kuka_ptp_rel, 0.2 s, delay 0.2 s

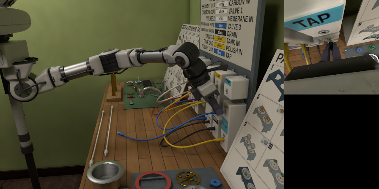R joints -13 102 88 64 -76 -78 -53, 951 -209 189, 50 0 -87, 1 -100 0, 11. Torso joints 636. Base. Camera 659 -950 505, 5 95 -31, 100 -6 -4

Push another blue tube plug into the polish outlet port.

PTP_REL {A1 -0.04, A2 0.02, A3 -0.02, A4 0.06, A5 0.00, A6 -0.01, A7 -0.03}
GRIP(0.0)
